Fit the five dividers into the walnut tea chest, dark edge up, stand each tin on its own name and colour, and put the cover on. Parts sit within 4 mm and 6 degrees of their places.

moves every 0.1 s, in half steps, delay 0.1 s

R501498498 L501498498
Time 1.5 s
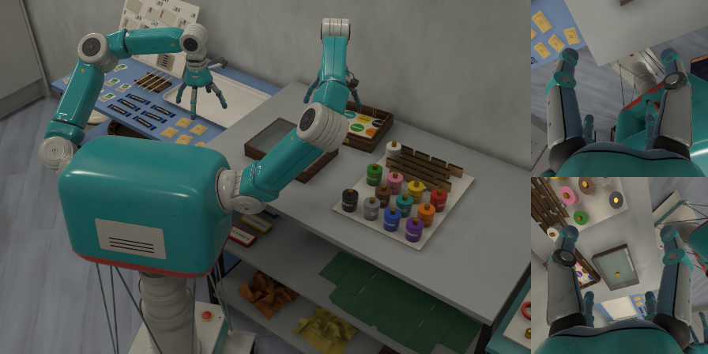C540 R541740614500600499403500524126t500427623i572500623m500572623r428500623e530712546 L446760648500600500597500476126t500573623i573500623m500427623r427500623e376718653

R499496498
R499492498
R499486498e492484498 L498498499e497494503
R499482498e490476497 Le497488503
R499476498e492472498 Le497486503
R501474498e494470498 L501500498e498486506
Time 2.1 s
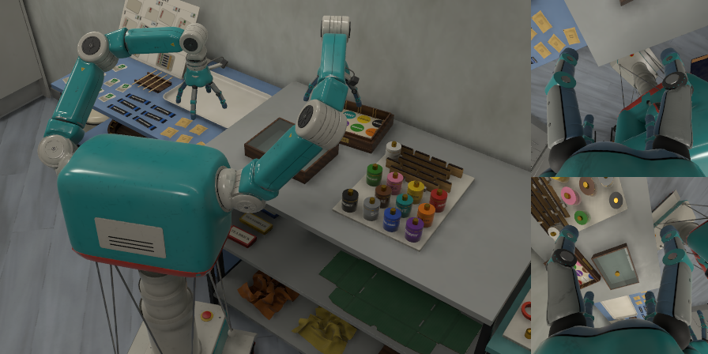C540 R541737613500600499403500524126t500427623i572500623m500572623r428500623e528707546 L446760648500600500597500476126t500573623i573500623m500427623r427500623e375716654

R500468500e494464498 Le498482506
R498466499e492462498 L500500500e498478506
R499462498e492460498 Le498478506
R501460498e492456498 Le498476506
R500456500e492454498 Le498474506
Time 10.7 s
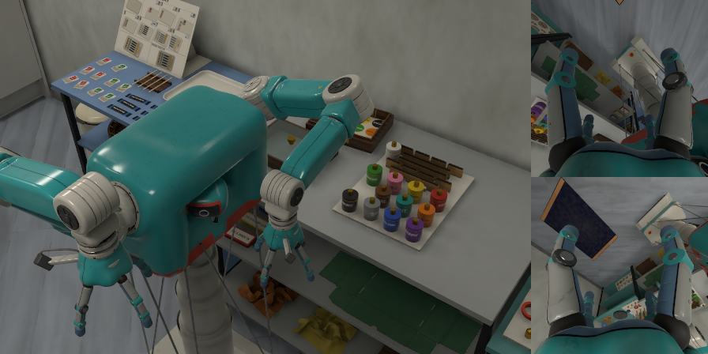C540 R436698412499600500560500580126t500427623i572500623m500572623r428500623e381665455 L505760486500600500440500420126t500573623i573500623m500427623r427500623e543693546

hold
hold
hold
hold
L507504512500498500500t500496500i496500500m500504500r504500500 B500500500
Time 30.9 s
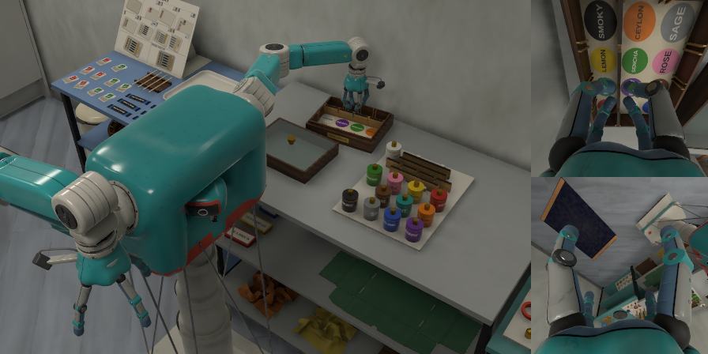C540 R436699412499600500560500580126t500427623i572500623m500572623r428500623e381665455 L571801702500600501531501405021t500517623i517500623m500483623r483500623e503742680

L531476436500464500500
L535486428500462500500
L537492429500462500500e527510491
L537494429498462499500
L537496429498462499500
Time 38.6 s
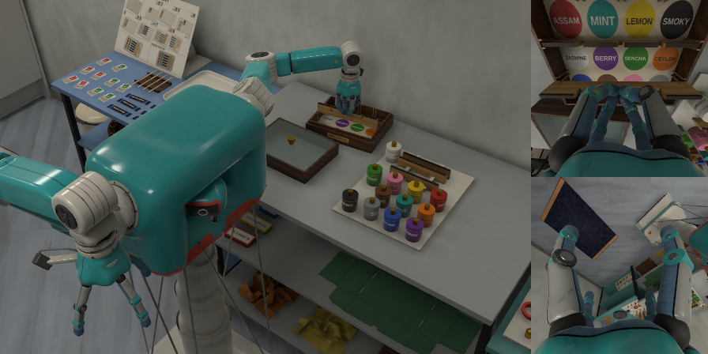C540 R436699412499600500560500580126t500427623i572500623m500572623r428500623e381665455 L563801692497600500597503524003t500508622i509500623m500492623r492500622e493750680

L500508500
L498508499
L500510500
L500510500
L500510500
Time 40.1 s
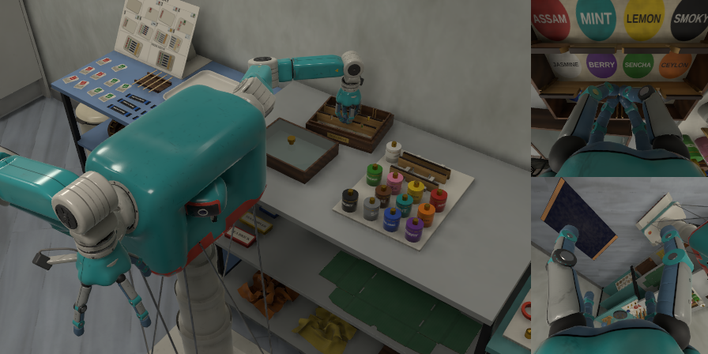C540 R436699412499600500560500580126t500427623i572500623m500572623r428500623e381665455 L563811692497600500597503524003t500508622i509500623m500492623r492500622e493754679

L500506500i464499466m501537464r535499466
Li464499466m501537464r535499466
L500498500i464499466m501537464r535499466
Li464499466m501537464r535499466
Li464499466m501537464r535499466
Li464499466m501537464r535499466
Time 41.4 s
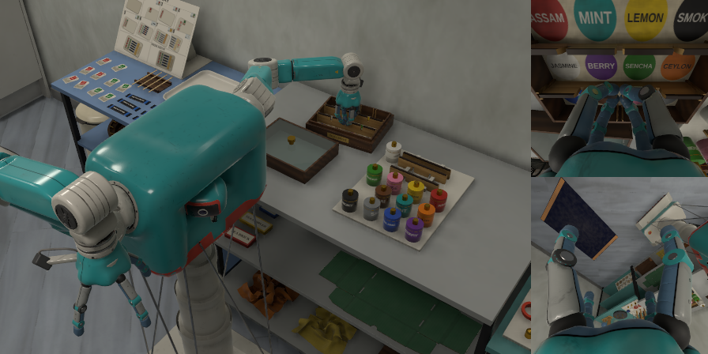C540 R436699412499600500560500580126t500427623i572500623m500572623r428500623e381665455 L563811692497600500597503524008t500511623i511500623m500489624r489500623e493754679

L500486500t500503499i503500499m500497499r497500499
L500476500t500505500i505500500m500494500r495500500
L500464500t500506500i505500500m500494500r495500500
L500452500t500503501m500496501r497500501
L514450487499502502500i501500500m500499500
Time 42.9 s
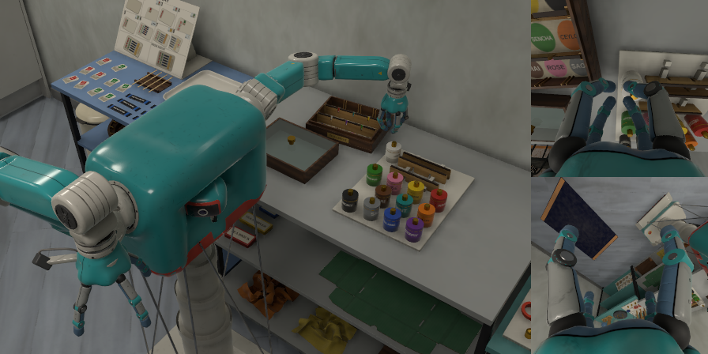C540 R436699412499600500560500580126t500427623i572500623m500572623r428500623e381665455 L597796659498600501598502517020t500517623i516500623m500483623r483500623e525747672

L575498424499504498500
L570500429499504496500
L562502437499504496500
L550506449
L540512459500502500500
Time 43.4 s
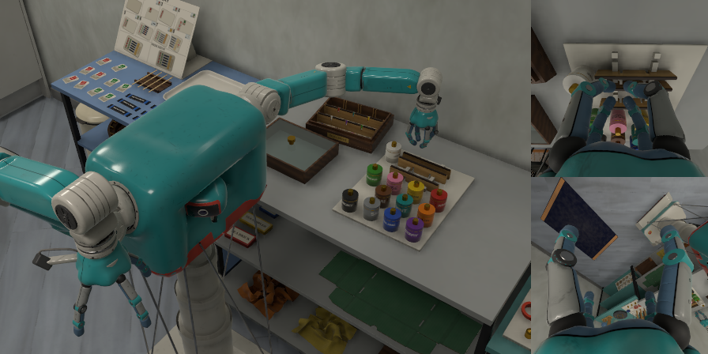C540 R436699412499600500560500580126t500427623i572500623m500572623r428500623e381665455 L617798640500600501599500514020t500517623i516500623m500483623r483500623e547748655

L525518475
L509522490
L501514498
hold
hold
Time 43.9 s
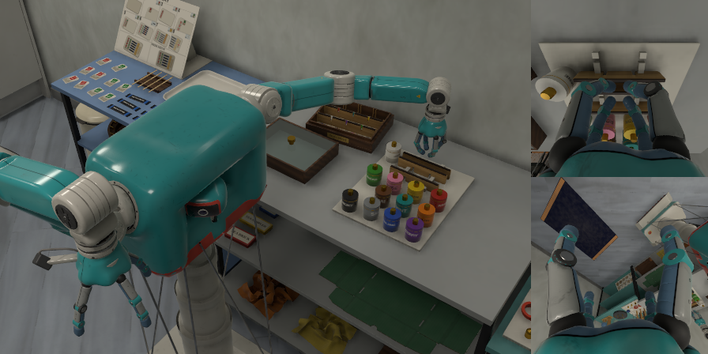C540 R436699412499600500560500580126t500427623i572500623m500572623r428500623e381665455 L621802637500600501599500513020t500517623i516500623m500483623r483500623e550751650

hold
L499498502
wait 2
L498510499
L498522501
L499530502
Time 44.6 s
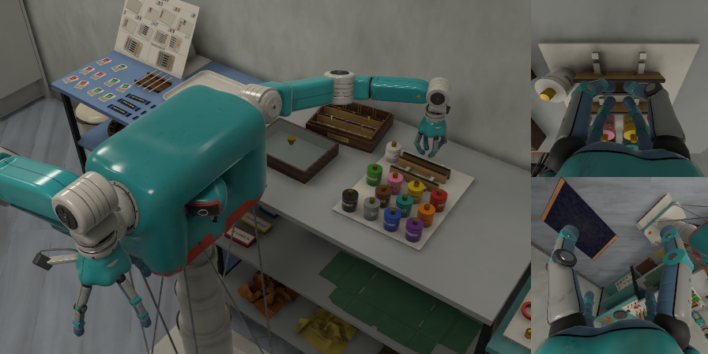C540 R436699412499600500560500580126t500427623i572500623m500572623r428500623e381665455 L621804636500600501599500513020t500517623i516500623m500483623r483500623e550752650

L499530502
L500526500
L498522499t500495500i497500501m500504501r505500500
L500516500t500494500i496500501m500504501
L499512502t500494500i495500500m500505500r506500500
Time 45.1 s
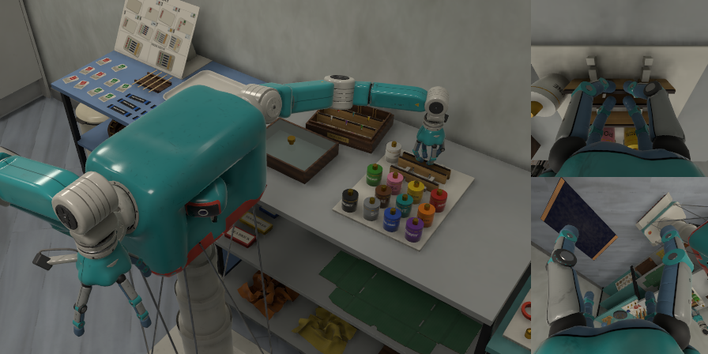C540 R436699412499600500560500580126t500427623i572500623m500572623r428500623e381665455 L621811637500600501599500513017t500514624i516500623m500484624r485500624e550755649

Lt500494499i494500499m500507499r506500499
L498500499t500497499i494500499m500507499r501500499
Lt500500499i495500500m500501499
Lt500489493i486500491m500516490r517500490
Lt500478485i473500478m500529477r531500478
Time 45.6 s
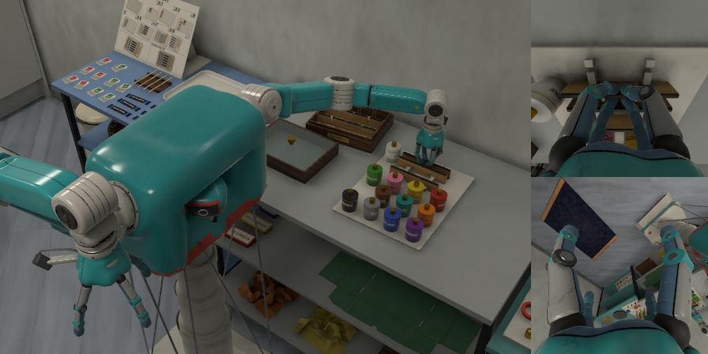C540 R436699412499600500560500580126t500427623i572500623m500572623r428500623e381665455 L621812637500600501599500513009t500511623i510500624m500489624r488500623e550755649

L500498500t500472478i465500465m500537465r538500466
L500496500t500474480i466500468m500536468r536500468
L500484500m500535467
L500470500
L499454502r536500467e498488506
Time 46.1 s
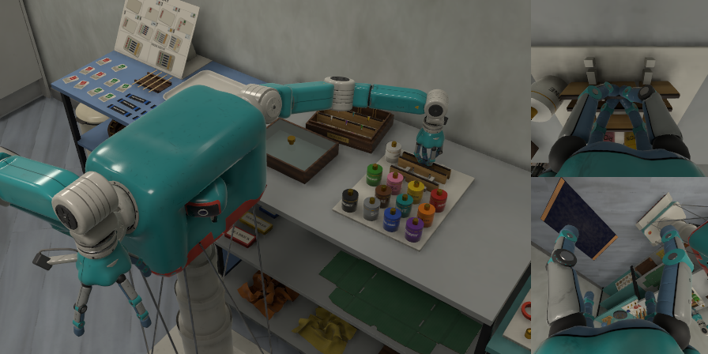C540 R436699412499600500560500580126t500427623i572500623m500572623r428500623e381665455 L621811637500600501599500513004t500508622i509500622m500491622r491500622e550754650

L497442503501502498500
L492430506500508500500
L486426515500516500500
L468440535500524500500
L451462553498532499500
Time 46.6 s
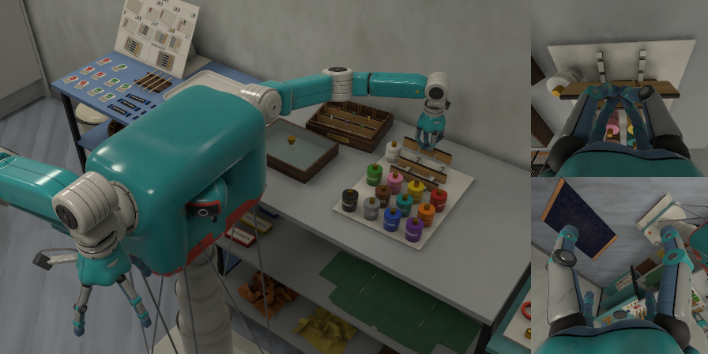C540 R436699412499600500560500580126t500427623i572500623m500572623r428500623e381665455 L619795639501600501600499505004t500508622i509500622m500491622r491500622e547746656

L443478562498536501500e446476556
L442486564499538502500e441486551
L442492564500538500500e442490547
L440496563500536500500e439496544
L440498565499536502500e439502538
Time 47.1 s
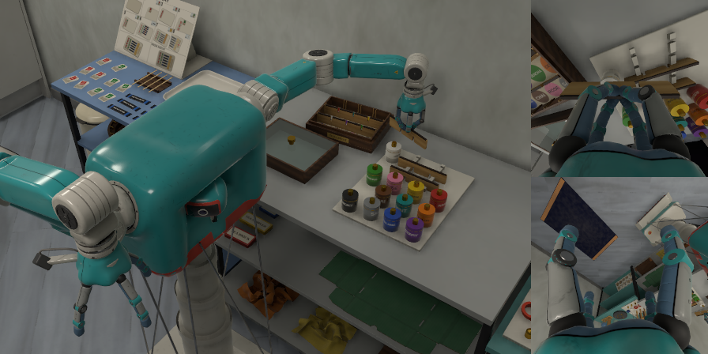C540 R436699412499600500560500580126t500427623i572500623m500572623r428500623e381665455 L603790655500600500596500471004t500508622i509500622m500491622r491500622e530742670

L440498565501536502500
L440498565502536501500
L440500563500536500500
L440500563499536502500i466500467
L440498563501538502500
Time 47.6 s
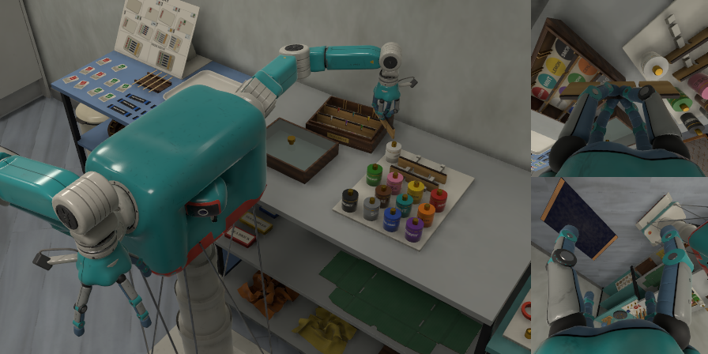C540 R436699412499600500560500580126t500427623i572500623m500572623r428500623e381665455 L587790672500600500581500441004t500508622i509500622m500491622r491500622e513743677

L440498563502538501500
L440498563500536500500
L442500564500536500500
L442502564502536501500
L440502563502536501500
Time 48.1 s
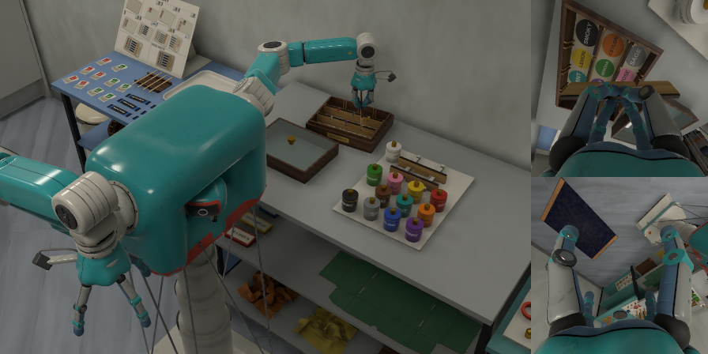C540 R436699412499600500560500580126t500427623i572500623m500572623r428500623e381665455 L571791689499600501556501417004t500508622i509500622m500491622r491500622e498742681

L440504563499536502500e453506504
L445510560499536502500e459526498
L452518552502532501500e466526497
L466528537502522501500e474518497
L480534522502512501500
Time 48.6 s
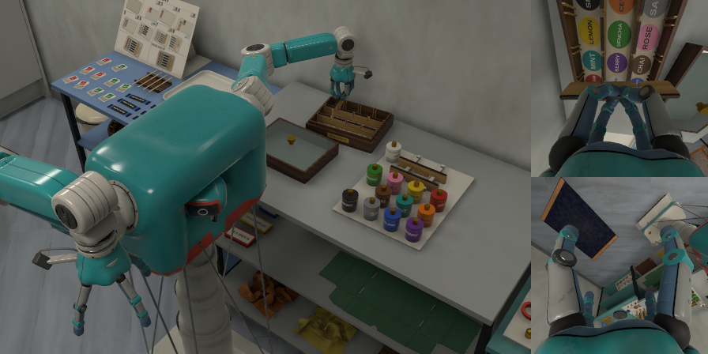C540 R436699412499600500560500580126t500427623i572500623m500572623r428500623e381665455 L556794704499600502529502404004t500508622i509500622m500491622r491500622e487746681

L492532508500506500500
L498526501
L500514500
hold
hold
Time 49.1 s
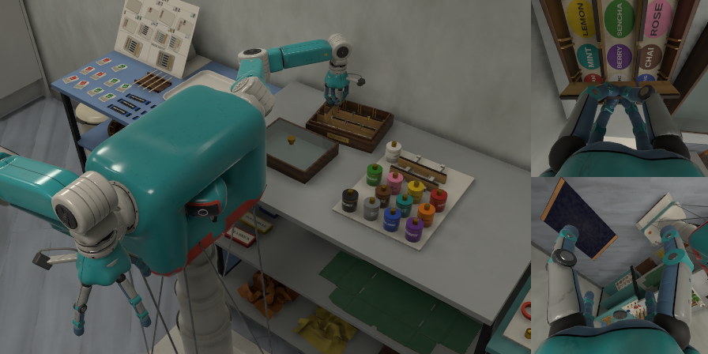C540 R436699412499600500560500580126t500427623i572500623m500572623r428500623e381665455 L554801706498600502525503403004t500508622i509500622m500491622r491500622e487748681

hold
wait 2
L502500499501502504500t500476481i465500466m499536467r535500468
L502504499501504504500
L502508501
L500510500
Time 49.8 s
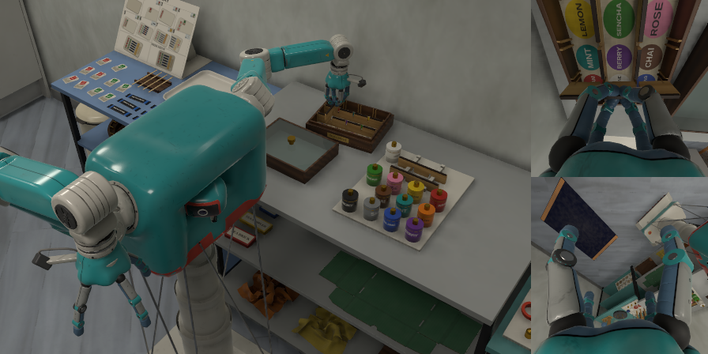C540 R436699412499600500560500580126t500427623i572500623m500572623r428500623e381665455 L555802705496600503523503403004t500508622i509500622m500491622r491500622e488748681

L500510500
L500510500
L500510500
L500508500
L500508500
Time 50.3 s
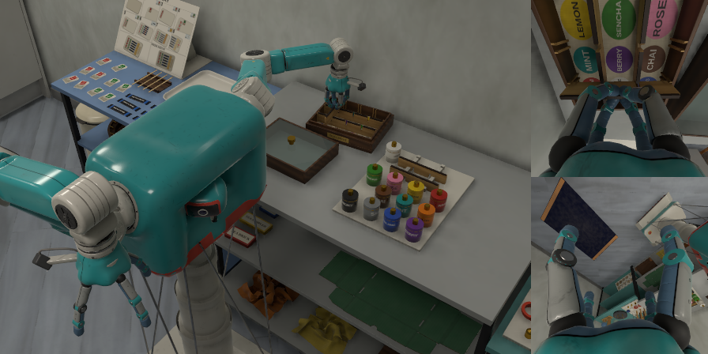C540 R436699412499600500560500580126t500427623i572500623m500572623r428500623e381665455 L555805705497600503523503403004t500508622i509500622m500491622r491500622e488749681

L500510500
L500510500
L500510500
L500510500
L500510500
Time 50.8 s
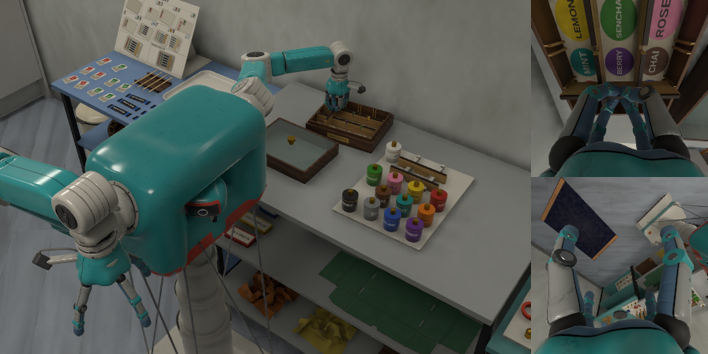C540 R436699412499600500560500580126t500427623i572500623m500572623r428500623e381665455 L555808705497600503523503403004t500508622i509500622m500491622r491500622e488751680

L500510500
L500508500
L500508500t499476482i465500465m499536466
L500510500
hold
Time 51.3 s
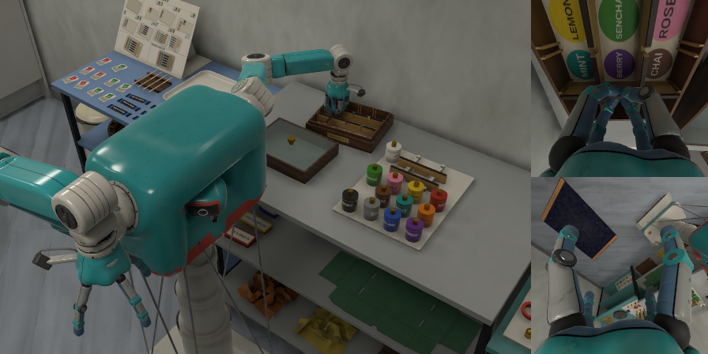C540 R436699412499600500560500580126t500427623i572500623m500572623r428500623e381665455 L555811705497600503523503403004t500508622i509500622m500491622r491500622e488752680

L500500500
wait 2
Lm499536466
Lm499536466
Lt499476482m499536466
Lt499476482m499536466
L500498500t500483489i474500479m499526480r526500481
Lt500496498i493500497m500507497r507500497
L500496500t500501500i501500500m500499500r499500500
L500494500t500502500i503500500m500498500r498500500
L500492500t500503499i503500499m500497499r497500499
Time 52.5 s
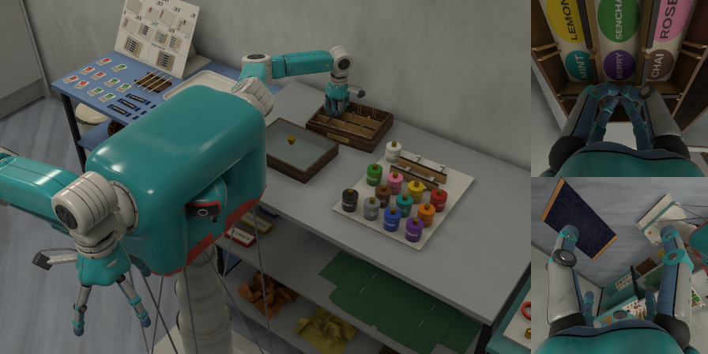C540 R436699412499600500560500580126t500427623i572500623m500572623r428500623e381665455 L555811705497600503523503403009t500510623i511500623m500488623r489500623e488752680

L500484500t500504499i504500499m500496499r496500499
L500472500t500505500i505500500m500495500r495500500
L500458500t500504501i504500501
L503452495499496502500m500498501r498500501
L516452477499484502500
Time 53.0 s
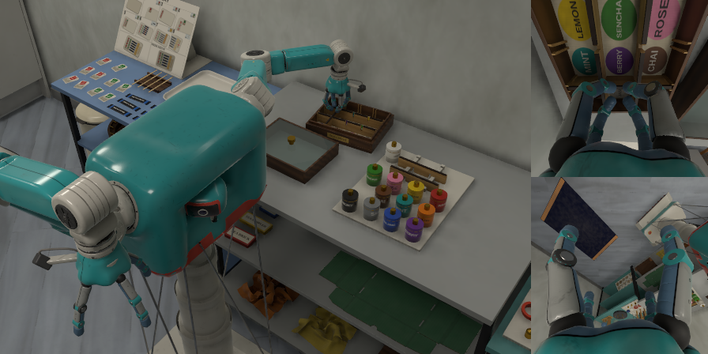C540 R436699412499600500560500580126t500427623i572500623m500572623r428500623e381665455 L555803705496600503524503403019t500516623i516500623m500483623r484500623e488748681

L533456459500472500500
L546470444500464500500
L554482435498462499500e543514493
L555490432498462499500
L555494432501462498500
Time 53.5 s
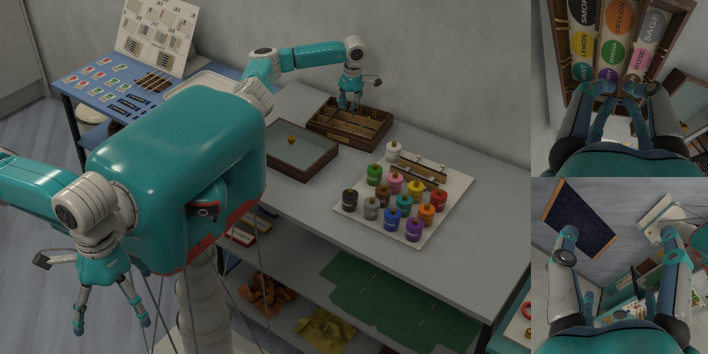C540 R436699412499600500560500580126t500427623i572500623m500572623r428500623e381665455 L566797692496600501550503413020t500516623i516500623m500483623r483500623e495747681

L555496432501462498500
L555496432499460498500
L555498432498460499500
L555498432500462500500e555490485
L555496432501462498500e555484485
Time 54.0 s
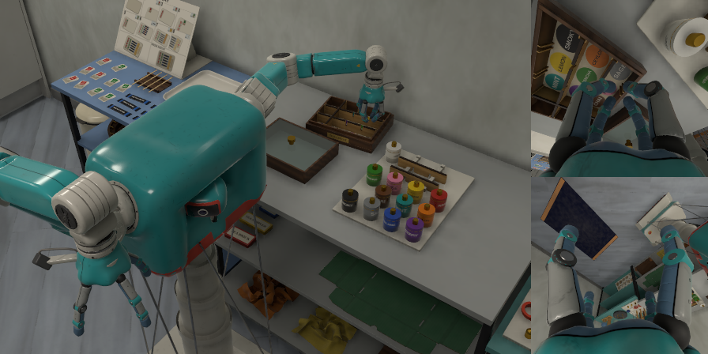C540 R436699412499600500560500580126t500427623i572500623m500572623r428500623e381665455 L581796674497600500577502436020t500516623i516500623m500483623r483500623e509750677

L555496432501462498500e555496479
L555498432499460498500
L555498432501460498500
L555498432500462500500
L555496432500462500500
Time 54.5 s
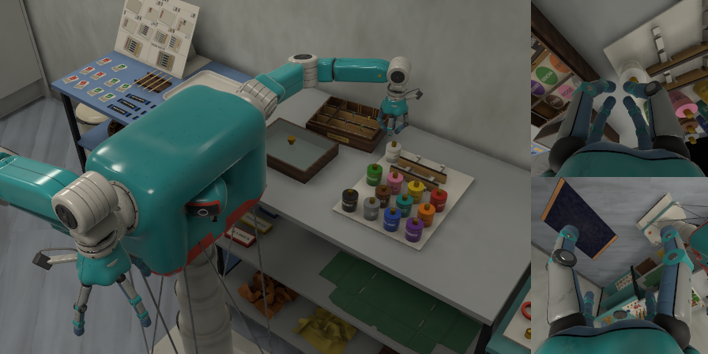C540 R436699412499600500560500580126t500427623i572500623m500572623r428500623e381665455 L598796654499600500596501471020t500516623i516500623m500483623r483500623e528748670

L555498432501462498500
L553500431501462498500e558514453
L551502433501464498500e554518450
L547504438501466498500e550518449
L542508451501474498500
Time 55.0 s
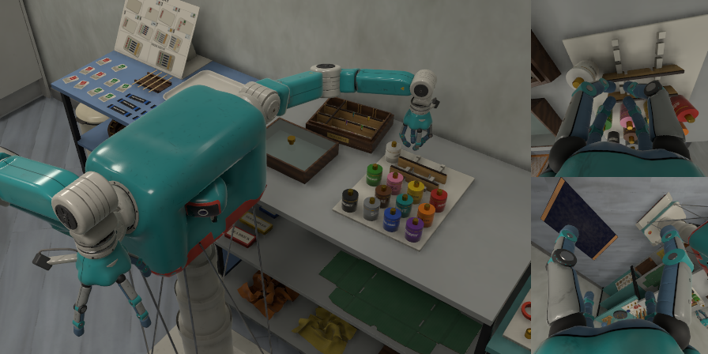C540 R436699412499600500560500580126t500427623i572500623m500572623r428500623e381665455 L611797638500600501600500502020t500516623i516500623m500483623r483500623e541750660

L530514462501482498500
L513520481
L503520495
L500512500
hold
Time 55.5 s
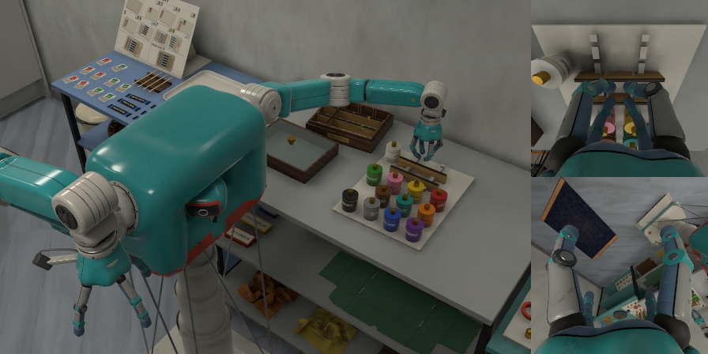C540 R436699412499600500560500580126t500427623i572500623m500572623r428500623e381665455 L616802631501600501599499513020t500516623i516500623m500483623r483500623e547754652

hold
hold
hold
L498510501
L498522499498500501500
L498530499
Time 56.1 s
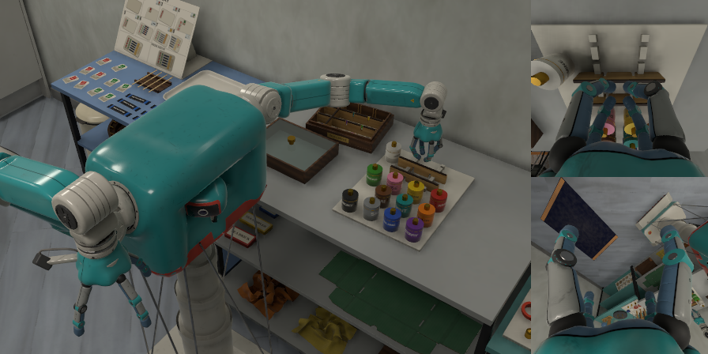C540 R436699412499600500560500580126t500427623i572500623m500572623r428500623e381665455 L616803631501600501599499513020t500516623i516500623m500483623r483500623e547754652

L500530500
L499528502
L499522502500498500500t500496500i497500500m500504500r504500500
L500516500i496500500m500505500r505500500
L500510500500500500500t500495500i496500500m500505500r505500500
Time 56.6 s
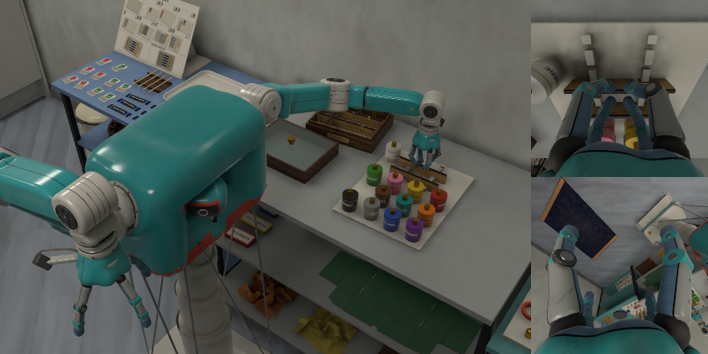C540 R436699412499600500560500580126t500427623i572500623m500572623r428500623e381665455 L616811631500600500599500514016t500514623i515500623m500485623r485500623e547758651

L500504500t500495500i495500500m500506500r505500500
Lt500495500i495500500m500506500r505500500
Lt500501500i495500500m500501500r501500500
Lt500490494i485500491m500516490r516500490
Lt500479485i472500478m500530476r530500477
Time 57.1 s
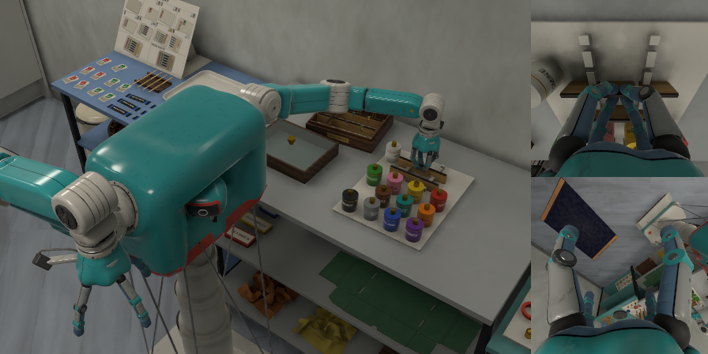C540 R436699412499600500560500580126t500427623i572500623m500572623r428500623e381665455 L616812631500600500599500513009t500511624i510500624m500489624r489500624e547758650

Lt500472478i465500465m500537464r537500465
L498496499t500474479i466500467m500536466r535500467
L498484499t500475480
L500470500
L500454500t500476481
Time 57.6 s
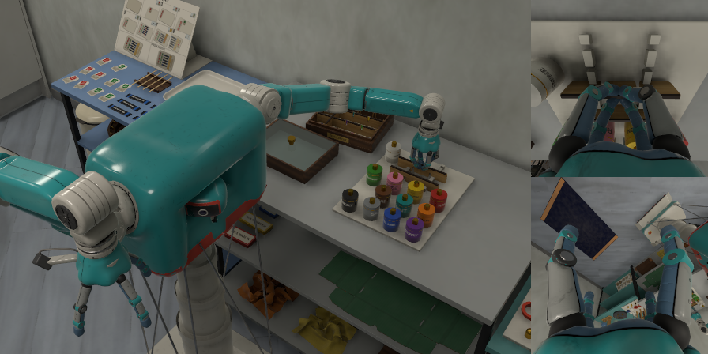C540 R436699412499600500560500580126t500427623i572500623m500572623r428500623e381665455 L616811631500600500599500513004t500508622i509500622m500491623r491500622e547757651

L498442501500502500500
L496432507500506500500e501474511
L490428514499514502500e496470515
L477442531499524502500e482468530
L465462549500532500500e466474543
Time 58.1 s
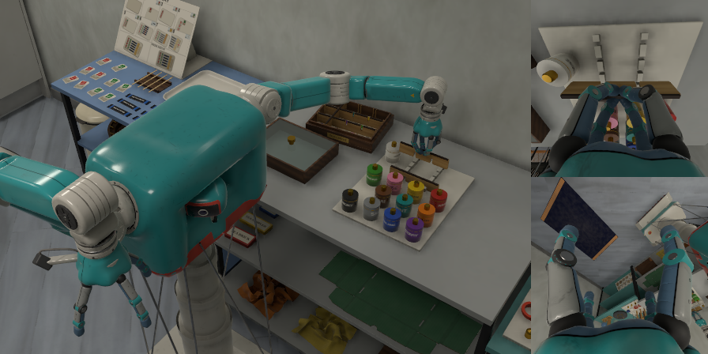C540 R436699412499600500560500580126t500427623i572500623m500572623r428500623e381665455 L615795633500600500600500506004t500508622i509500622m500491623r491500622e546749656

L458478559500536500500
L457484561500538500500
L457490561500538500500
L455494561499536502500
L455498563499536502500
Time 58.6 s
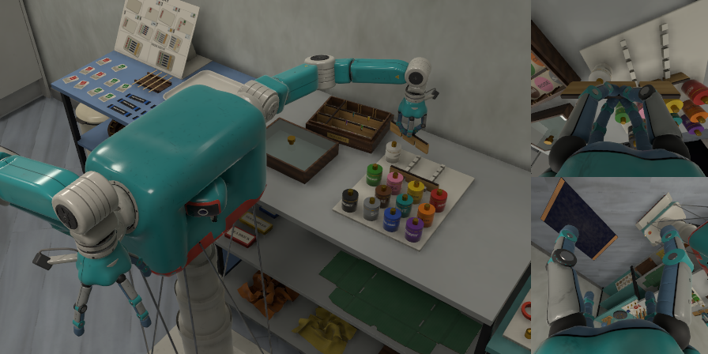C540 R436699412499600500560500580126t500427623i572500623m500572623r428500623e381665455 L604790648500600500596500472004t500508622i509500622m500491623r491500622e533745667

L455498563500536500500
L455498561500536500500e449506528
L457498561502536501500e455506523
L457500563501536502500
L455498563499536502500
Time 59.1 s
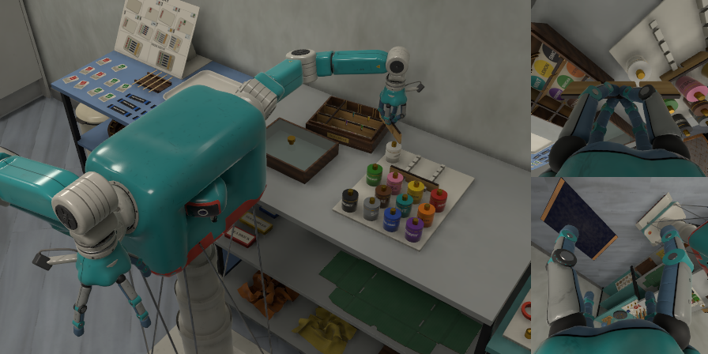C540 R436699412499600500560500580126t500427623i572500623m500572623r428500623e381665455 L592790665499600501581501442004t500508622i509500622m500491623r491500622e520745675

L455498561500536500500
L455498561502538501500
L455500561502538501500
L457500561500536500500
L457502561500536500500
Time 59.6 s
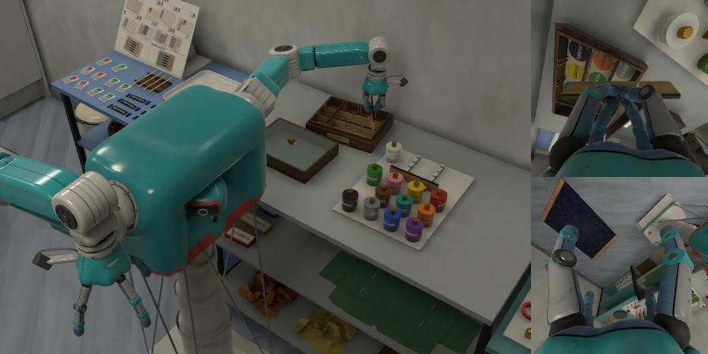C540 R436699412499600500560500580126t500427623i572500623m500572623r428500623e381665455 L579790681498600502557502418004t500508622i509500622m500491623r491500622e507744679

L457506561502536501500
L458512559502536501500
L461516554502534501500
L471526540502524501500
L481534524500514500500i466500466r534500468
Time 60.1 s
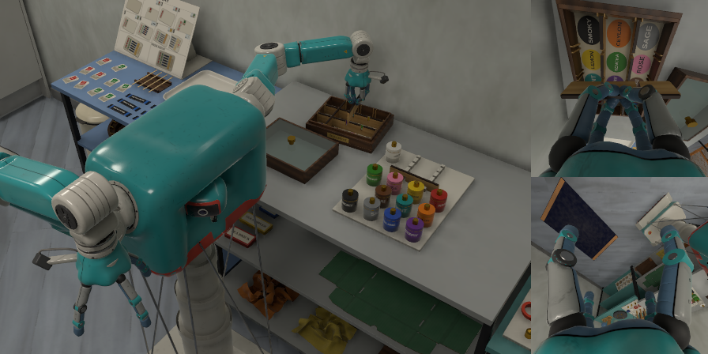C540 R436699412499600500560500580126t500427623i572500623m500572623r428500623e381665455 L568794696498600503528503404004t500508622i509500622m500491623r491500622e498744681

L493532511e495520497
L498524501e503520497
L500512500
hold
L500498500
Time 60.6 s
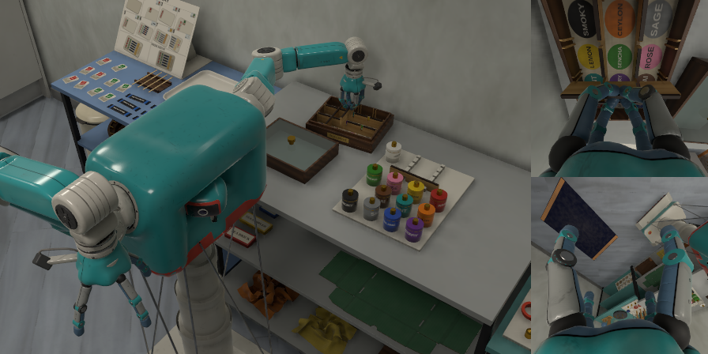C540 R436699412499600500560500580126t500427623i572500623m500572623r428500623e381665455 L567800698498600503525503403004t500508622i509500622m500491623r491500622e497747680

hold
hold
L500500500501502502500
L501504498503504503500
L501506498504504501500
L500508500
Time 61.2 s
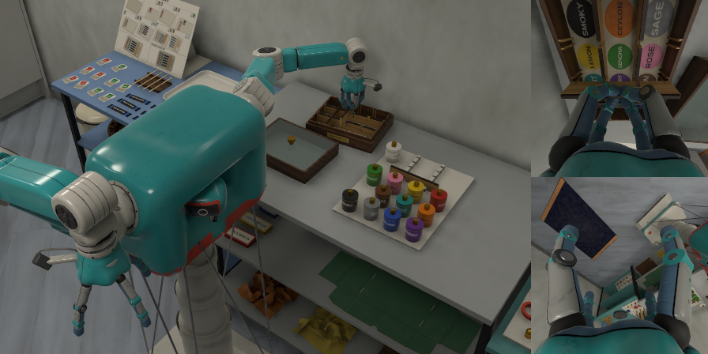C540 R436699412499600500560500580126t500427623i572500623m500572623r428500623e381665455 L567801698497600504523504403004t500508622i509500622m500491623r491500622e497747680

L500510500
L500510500
L500510500
L500510500
L500508500t500477482i465500465
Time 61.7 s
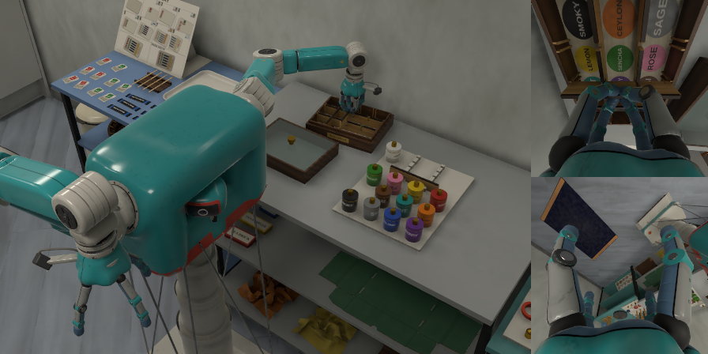C540 R436699412499600500560500580126t500427623i572500623m500572623r428500623e381665455 L567804698497600505522505403004t500508622i509500622m500491623r491500622e498748680

L500508500
L500510500
L500510500
L500510500
L500510500
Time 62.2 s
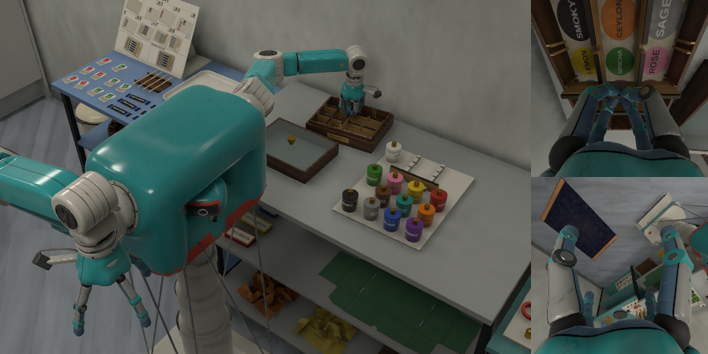C540 R436699412499600500560500580126t500427623i572500623m500572623r428500623e381665455 L567807698497600505522505403004t500508622i509500622m500491623r491500622e498749680

L500510500
L500508500
L500508500
L498510499
L498510499
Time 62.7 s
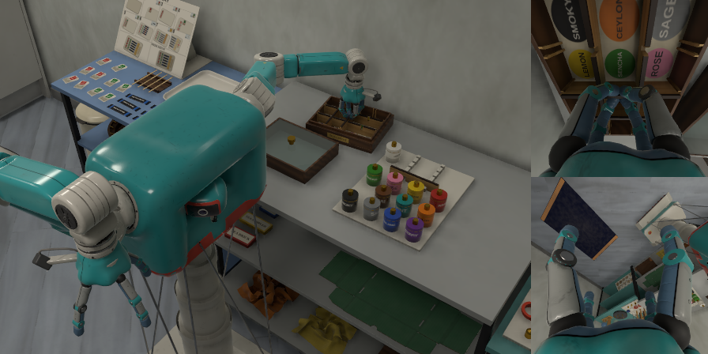C540 R436699412499600500560500580126t500427623i572500623m500572623r428500623e381665455 L567810698497600505522505403004t500508622i509500622m500491623r491500622e498751679

L500506500
hold
L500498500
hold
hold
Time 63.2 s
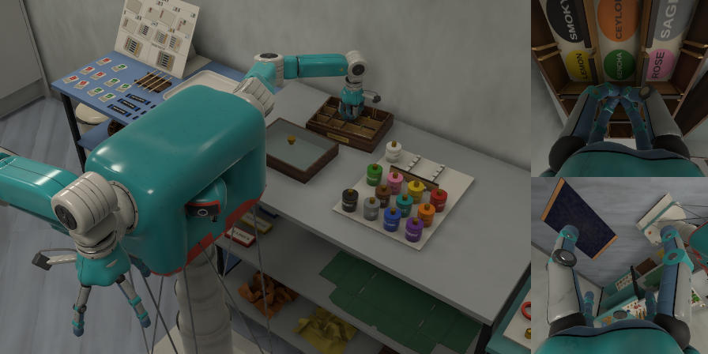C540 R436699412499600500560500580126t500427623i572500623m500572623r428500623e381665455 L567811698497600505522505403004t500508622i509500622m500491623r491500622e498751679

hold
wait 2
Lt500488493i479500485m500521486r520500487
L500496500t500499500i499500500m500501500r501500500
Lt500501500i501500500m500499500r499500500
L500494500t500502500i503500500m500497500r498500500
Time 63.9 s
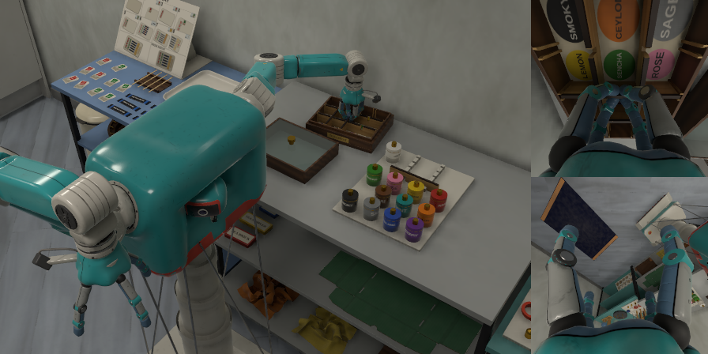C540 R436699412499600500560500580126t500427623i572500623m500572623r428500623e381665455 L567811698498600505522505403007t500510623i510500623m500489624r489500623e498751679

L500484500t500503499i503500499m500497499r497500499
L500474500t500505499i505500499m500495499r496500499
L500462500t500506500i506500500m500495500r495500500
L501454498499498502500t500504501i504500501
L511450482500486500500t500501501m500498501r498500501
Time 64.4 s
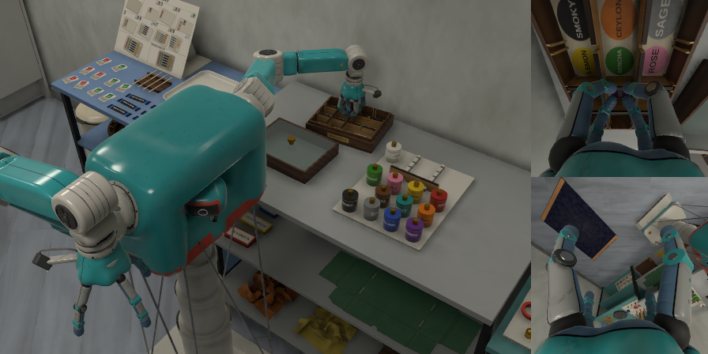C540 R436699412499600500560500580126t500427623i572500623m500572623r428500623e381665455 L567805698497600505523505403019t500516622i516500622m500484623r485500622e497748680

L521454460500472500500
L527468443498464499500
L534480434498462499500
L535490430498462499500e538516489
L535494428498462499500
